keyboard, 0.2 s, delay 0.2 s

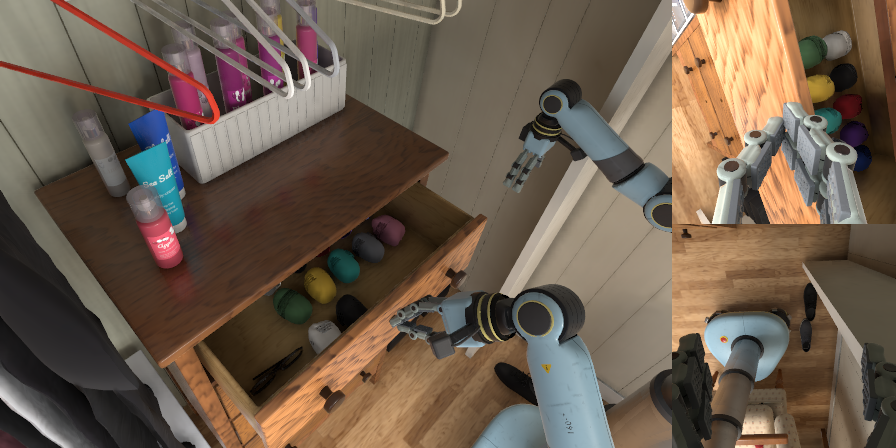R 503 737 833, 0 100 0, 72 0 70, 104. L 122 618 344, -64 69 33, -29 -62 73, 0. Camera 1837, 2 75 67, 100 -2 0

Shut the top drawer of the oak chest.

L> d6 f22 w18 i4 e3 j1
